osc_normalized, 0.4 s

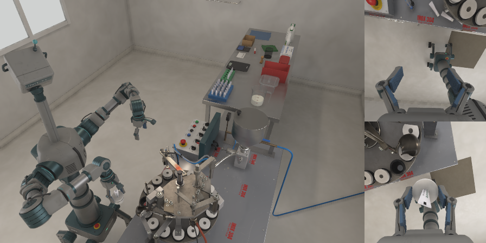R 443 -112 149, 25 -8 -97, -33 -94 0, 59. L 392 289 212, 0 0 -100, 0 -100 0, 96. Base. Camera 1008 -692 1297, -25 71 -66, 95 33 -1

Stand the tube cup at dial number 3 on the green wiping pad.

[0.001, 0.007, 0.001, 0.000, 0.000, 0.000, -0.02, 0.001, 0.007, -0.002, 0.000, 0.000, 0.000, -1.00, -0.006, 0.217, 0.005]
